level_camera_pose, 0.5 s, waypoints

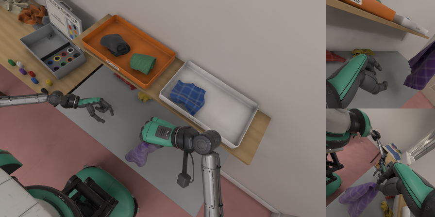R 9 569 131, -23 97 9, -92 -24 32, 0, tips 14 39 125, 17 53 126, 7 45 63, -10 43 56, -22 41 51. L -174 786 287, 62 53 -58, -71 7 -70, 21, tips 15 -22 124, 15 -72 125, 7 -44 74, -10 -40 66, -21 -39 59. Base. Camera 978, 10 91 40, 99 -11 0
R502642283477597509408476532000t500500500i500500500m500500500r500500500l500500500 L457696322562553442429507430021t500500500i500500500m500500500r500500500l500500500 B500500500

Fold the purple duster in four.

R502642283479597512414476546000t505531485i506469483 L468694313572547449441504419009t500496500i500503500r499500501l500501500
